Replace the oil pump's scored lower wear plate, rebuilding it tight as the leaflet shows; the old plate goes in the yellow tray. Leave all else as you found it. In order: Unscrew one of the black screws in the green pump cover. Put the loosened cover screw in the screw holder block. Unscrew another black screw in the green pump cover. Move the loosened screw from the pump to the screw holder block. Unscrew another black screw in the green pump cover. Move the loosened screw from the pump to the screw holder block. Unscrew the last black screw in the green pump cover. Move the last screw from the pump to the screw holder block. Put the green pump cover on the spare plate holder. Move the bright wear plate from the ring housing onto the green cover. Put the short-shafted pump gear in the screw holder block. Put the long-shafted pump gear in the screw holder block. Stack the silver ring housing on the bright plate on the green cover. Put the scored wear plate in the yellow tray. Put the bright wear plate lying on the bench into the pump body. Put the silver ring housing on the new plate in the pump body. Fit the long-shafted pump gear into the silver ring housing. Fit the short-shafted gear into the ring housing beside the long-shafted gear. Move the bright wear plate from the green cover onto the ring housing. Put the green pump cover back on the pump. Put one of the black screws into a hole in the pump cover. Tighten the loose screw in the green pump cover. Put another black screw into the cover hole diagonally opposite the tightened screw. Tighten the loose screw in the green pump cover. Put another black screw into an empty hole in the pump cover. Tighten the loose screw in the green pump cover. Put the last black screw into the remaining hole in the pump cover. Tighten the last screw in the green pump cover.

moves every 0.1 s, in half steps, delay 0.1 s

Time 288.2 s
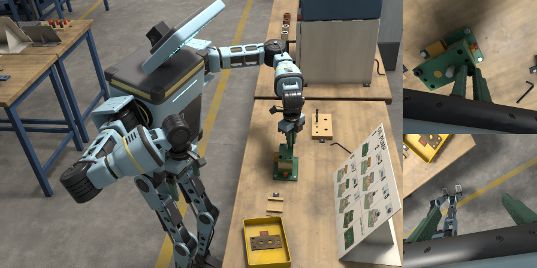C536 R464724488500600501448501415110e393695471 L564777593500600502584499554012e559708667

hold
hold
L502502500500500500500
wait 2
L502502500500488500510
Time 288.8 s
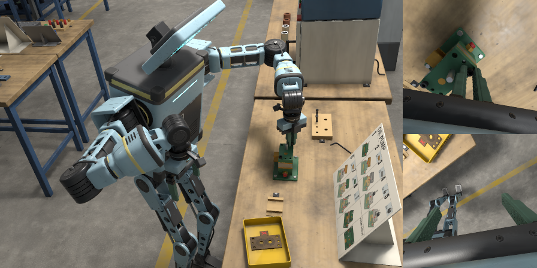C536 R464724488500600501448501415110e393695471 L564777593500600502593499537012e559708667

L502502500500470498507
L502500500500436498500
L500498500500404498500e500496500
L500500500500390498500
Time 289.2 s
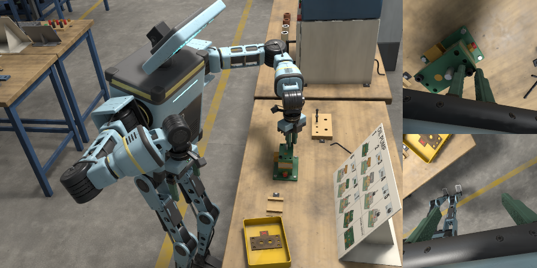C536 R464724488500600501448501415110e393695471 L564777593500600502574499567019e559708667

L500500500500388498500
L500500500500386498500
L500500500500388498500e500498500
L500500500500388498500
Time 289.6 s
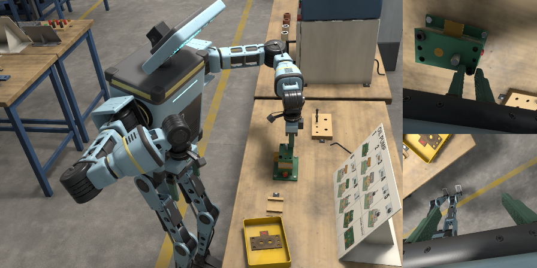C536 R464724488500600501448501415110e393695471 L564777593501600502509498600019e559709667

L500500500500388498500
L498500500500388500500
L500500500500388500500e500500498
L500500500500386498500
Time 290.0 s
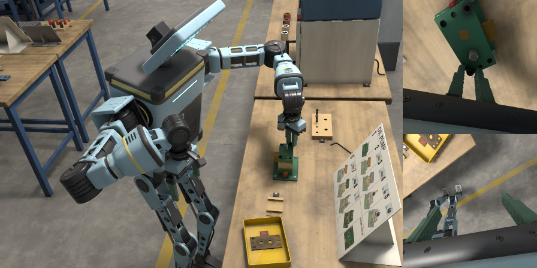C536 R464724488500600501448501415110e393695471 L564777593500600501424499565019e559709667

L500500500500386498500
L500502500500388498500e500502500
L500500500502388498500
L500498500500388498500
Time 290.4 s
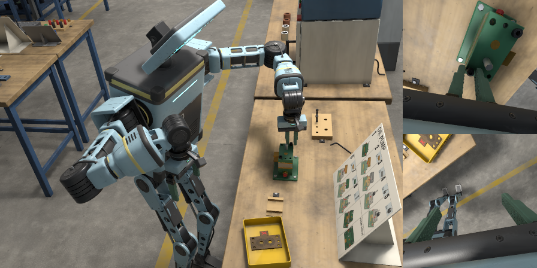C536 R464724488500600501448501415110e393695471 L564777593501600501400501495019e559710668

L500500500500388498500
L500500500500388498500e500500500
L500500500500388498500
L500500500500388498500
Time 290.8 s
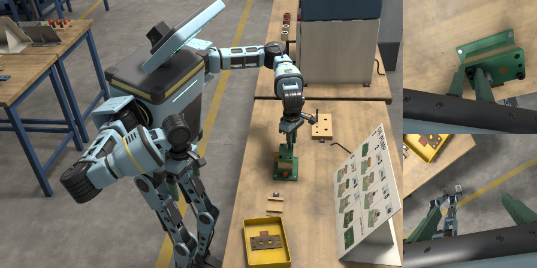C536 R464724488500600501448501415110e393695471 L564777593501600502447502415019e559711667

L500502500500388498500e500502502
L500500500500388498500
L500498500500388498500
L500500500500388498500
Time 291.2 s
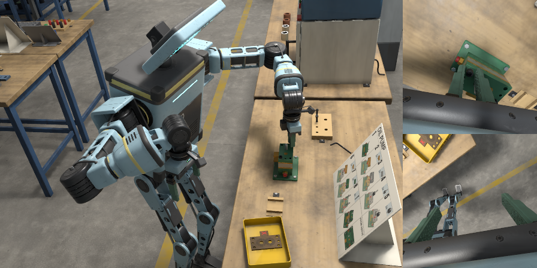C536 R464724488500600501448501415110e393695471 L564777593501600502518502402019e559711667

L500500500498386498500e500500502
L500500500500390498500
L500500500500426500500
L500500500500470500500
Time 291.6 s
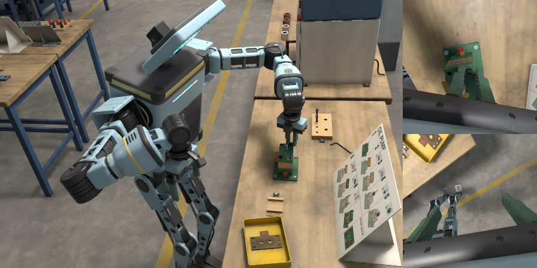C536 R464724488500600501448501415110e393696471 L564777593500600502586501449019e559712668

hold
hold
L498500500500514500481
L500500500500530500500
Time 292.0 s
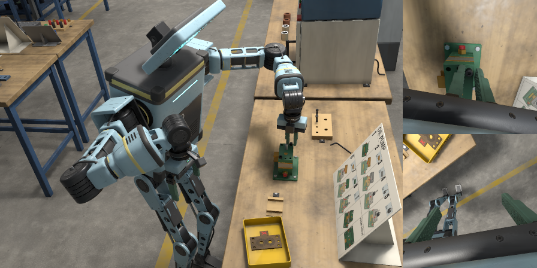C536 R464724488500600501448501415110e393696471 L564777593500600502592501461019e559712668

L502500498500564500500
L502500498500596502500e500492500
L500500500498610502500
L500500500500612502500
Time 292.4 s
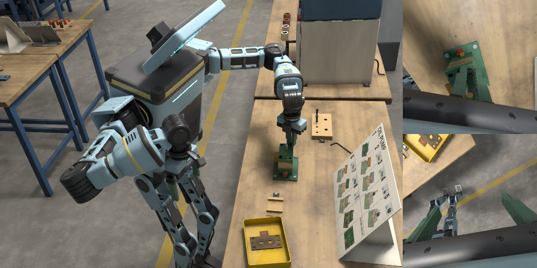C536 R464724488500600501448501415110e393695471 L564777593500600502556501417012e558712668

L500500500500612502500e500494498
L500500500500612502500
L500500500500612502500
L500500500500612502500e502494498
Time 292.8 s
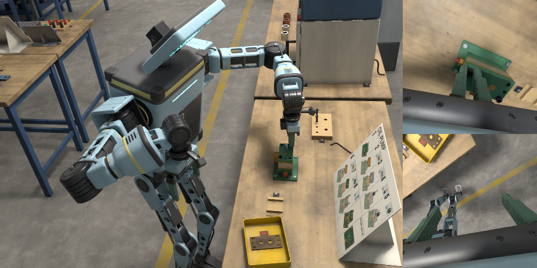C536 R464724488500600501448501415110e393695471 L564777593501600501475502403012e558711668

L500500502500612502500
L500500502502612502500
L500500502502612502500e500496498
L502500502500614502500
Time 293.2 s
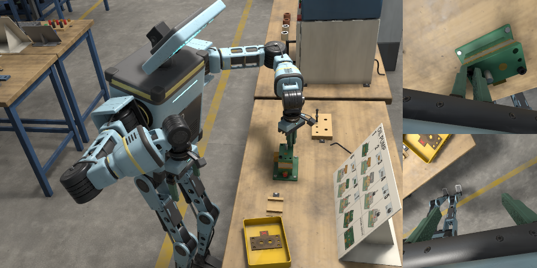C536 R464724487500600501448501415110e393696471 L564777592501600502416501446012e559710668

L502500502500614502500
L502500502500612502500e500494500
L502500502500612502500
L502500502500612502500
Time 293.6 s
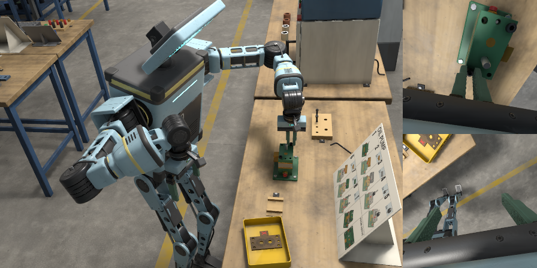C536 R464724488500600501448501415110e393695471 L564777592500600501404500529012e559710667

L504500502500612500500e500494498
L504500502500612500500
L504500502500612500500
L504500502500612500500e502494498
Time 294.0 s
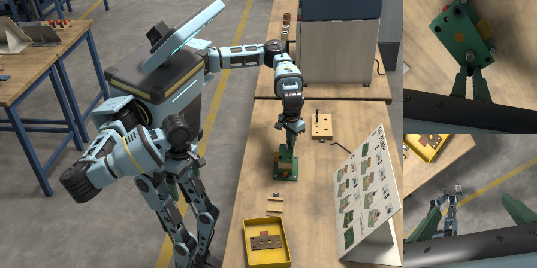C536 R464724488500600501448501415110e393695471 L564777593500600501459499591012e559709667

L504500502500612502500
L504500502500612502500
L504500500500612500500e500496498
L504502500500612500500
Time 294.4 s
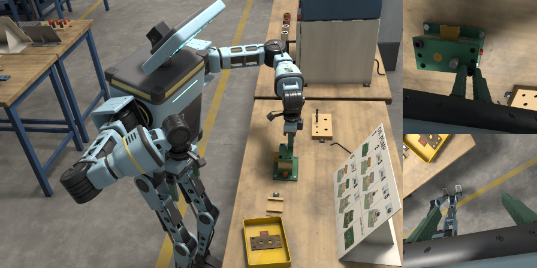C536 R464724488500600501448501415110e393696471 L564777593499600502541499591012e559708667

L504502500500610500500
L504500500500574500500
L504500500500528500500
hold
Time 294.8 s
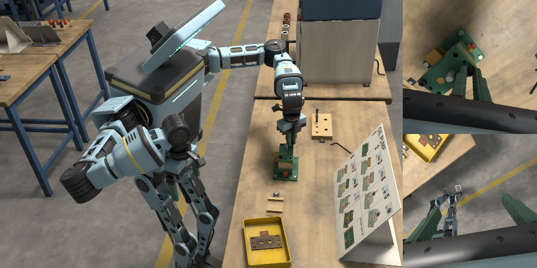C536 R464724488500600501448501415110e393695471 L564777593500600502592499538012e559708667

L504500500498500500500
Le500492500
hold
hold
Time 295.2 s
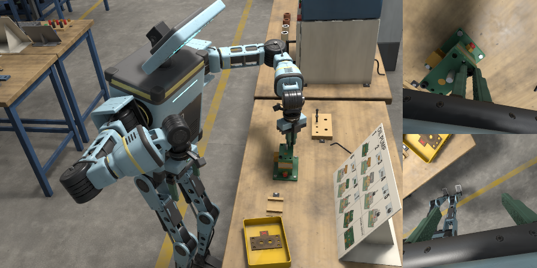C536 R464724488500600501448501415110e393695471 L564777593500600502593500537012e559707667

L504500500500486498510
L504500500500470498507
L502500500500436498500
L500502500500404498500
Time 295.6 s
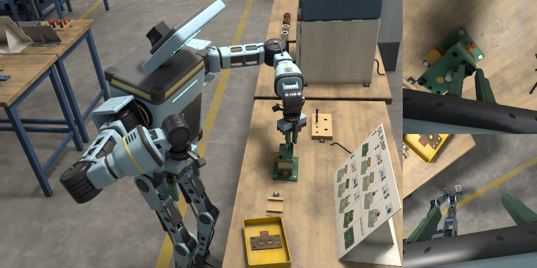C536 R464724488500600501448501415110e393695471 L564777593500600502589499546020e559707667

L500500498500390498500e500500498
L500500498500388498500
L500500500500388498500
L500500500500386498500
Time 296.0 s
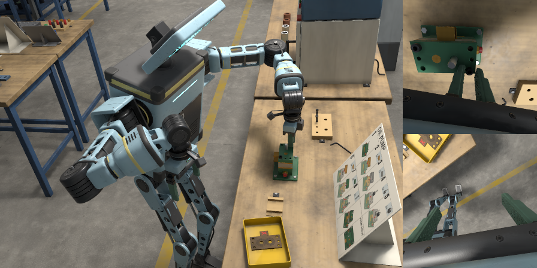C536 R464724488500600501448501415110e393695471 L564777593501600502530498595019e559708667

L500500500500386498500e500500500
L498500500500388498500
L498500500500388498500
L500500500500388500500e500502500
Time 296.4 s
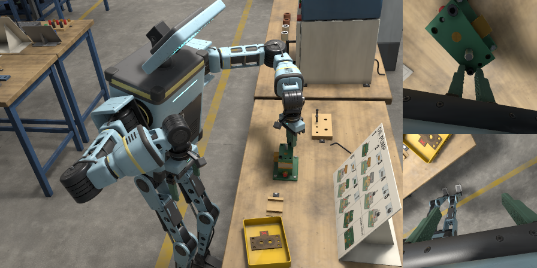C536 R464724488500600501448501415110e393695471 L564777593501600501448499585019e559709667

L502500500500388500500
L500500500500388498500
L500500500502388498500e500500500
L500500500500388498500
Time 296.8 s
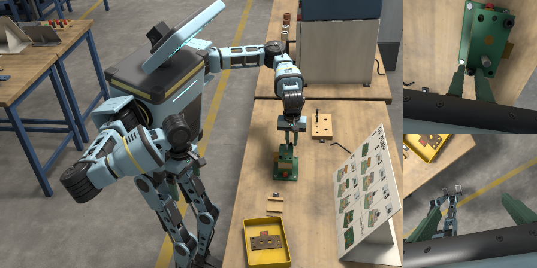C536 R464724488500600501448501415110e393695471 L564777593500600502400500506019e559710667

L500500500500388498500
L500502502500388498500e500502500
L500500500500386498500
L500500498500388498500
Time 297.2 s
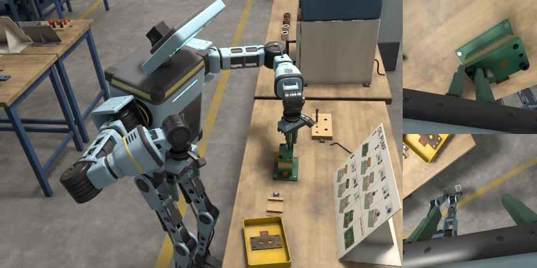C536 R464724488500600501448501415110e393695471 L564777593501600502430502429019e559710668

L500500500500388498500
L500500500500388498500e500500502
L500500500500388498500
L500498500500388498500
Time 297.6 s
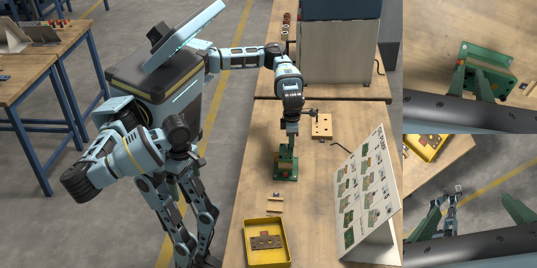C536 R464724488500600501448501415110e393695471 L564777593501600502497502400019e559711668

L500500500500388498500e500502502
L500500500500386498500
L500500500500390498500
L500500500500426498500
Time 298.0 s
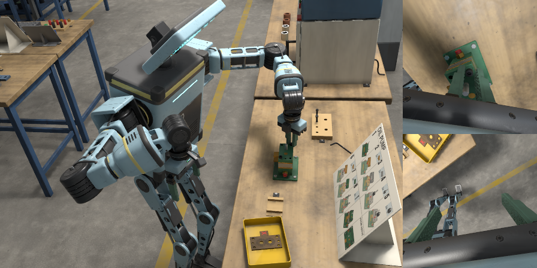C536 R464724488500600501448501415110e393695471 L564777593500600502574501432019e559712668

L500502500500470500500
L500500500
hold
L500500500500502500481
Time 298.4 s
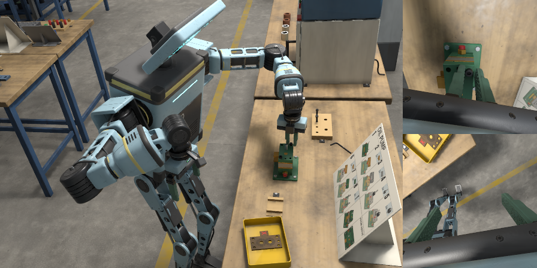C536 R464724488500600501448501415110e393695471 L564777593500600502592501461019e558713668

L500500500500510500500
L500500500500524500500
L502500500500556500500e500490500
L502500500498590502500
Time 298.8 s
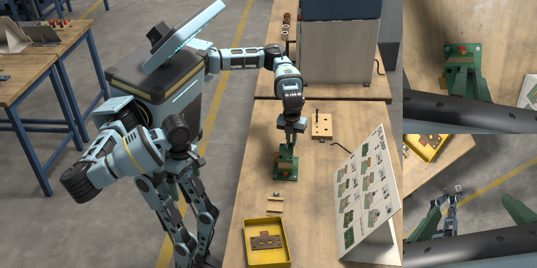C536 R464724488500600501448501415110e393695471 L564777593500600502588501453012e558713668

L502500500500608502500
L502500500500612502500e502494498
L500500500500612502500
L500500500500612502500
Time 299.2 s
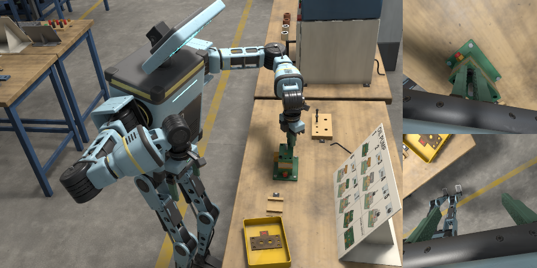C536 R464724488500600501448501415110e393695471 L564777593500600502532502405012e559712668

L500500500500614502500e500494500
L500500500500614502500
L500500502500612502500
L500500502500612502500e500494500
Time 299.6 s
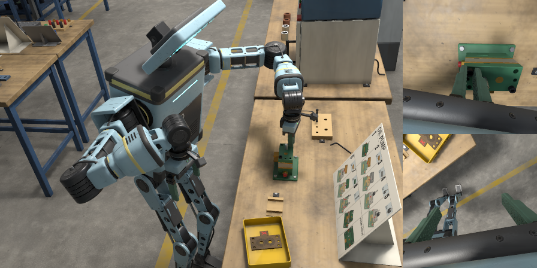C536 R464724488500600501448501415110e393695471 L564777593501600502440502420012e559711668

L502500502500612502500
L502500502500612502500
L502500502500612502500e500494498
L502500502502612502500
